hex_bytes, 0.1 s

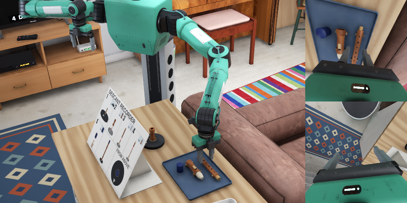R -413 856 1914, 0 100 0, 87 0 -49, 110. L 151 1125 1304, 0 100 -1, 90 1 43, 40. Base. Camera 1180, -3 54 84, 100 6 0

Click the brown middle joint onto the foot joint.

80080080080080080000080380E857800800800A1E800800800
